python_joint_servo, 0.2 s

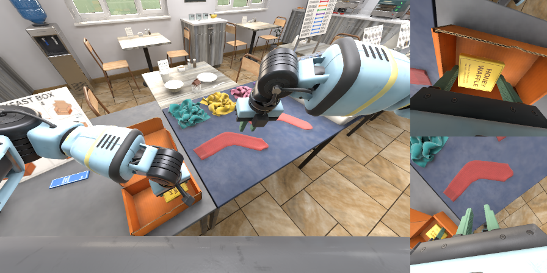R joints 122 37 -93 112 -96 85 -107, 495 -140 245, 28 1 -96, 4 -100 0, 26. L joints 108 29 -109 126 66 -83 -48, 365 116 71, 17 11 -98, -51 86 1, 84. Torso joints 452. Base. Head 0 48. Camera 166 0 565, 67 0 -74, 0 -100 0
right.servo_j([2.129, 0.651, -1.624, 1.955, -1.677, 1.492, -1.867])
right.gripper.move(0.026)
left.servo_j([1.882, 0.505, -1.908, 2.205, 1.157, -1.452, -0.833])
left.gripper.move(0.084)
torso.move(0.452)
base.move(0.000, 0.000, 0.000)
head.move(0.001, 0.837)

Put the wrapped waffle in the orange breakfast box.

right.servo_j([2.129, 0.651, -1.624, 1.956, -1.677, 1.492, -1.866])
left.servo_j([1.808, 0.496, -1.955, 2.157, 1.059, -1.403, -0.840])
left.gripper.move(0.081)
head.move(0.003, 0.835)
